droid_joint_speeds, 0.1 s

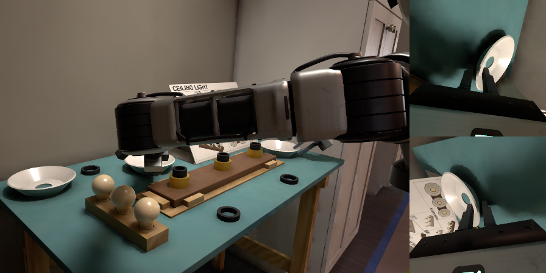R joints 39 57 -38 71 90 -49 53, 584 -400 29, 60 35 -72, -63 -36 -69, 20. L joints 74 41 -91 72 -111 32 -72, 654 214 29, 64 -27 -72, 67 -28 69, 22. Torso joints 333. Base. Camera -144 591 367, 79 -56 -25, -57 -82 6

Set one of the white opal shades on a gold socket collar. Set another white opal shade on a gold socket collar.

[0.00, -0.01, 0.00, -0.02, 0.00, 0.00, -0.02, 0.82, 0.00, -0.02, 0.00, -0.04, 0.02, -0.01, -0.03, 0.80, 0.000, 0.000, 0.000, 0.00]
